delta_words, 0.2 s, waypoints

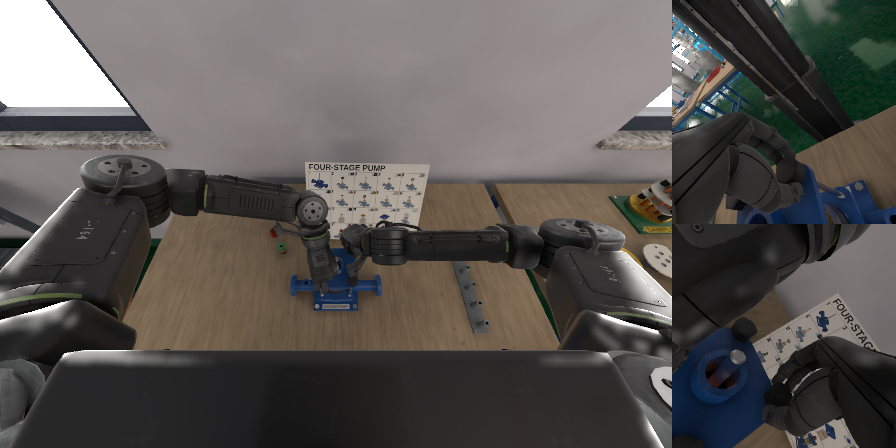R 42 560 275, 0 100 0, -51 0 86, 21, tips 14 22 104, 20 55 105, 5 57 105, -8 35 47, -18 35 43. L -43 560 191, 0 100 0, -26 0 96, 22, tips 11 -23 104, 20 -57 105, 5 -57 106, -8 -36 47, -18 -35 43. Base. Head 0 57. Camera 1589, 0 84 54, 100 0 0

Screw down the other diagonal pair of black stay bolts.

R right 1 up 1 tipaway 0 close 15t499513497i499493498m500494498r500500500l500500500 L right 1 up 1 tipaway 0 close 15t502489497i499507498m500507497r500501501l500500500 B500500500
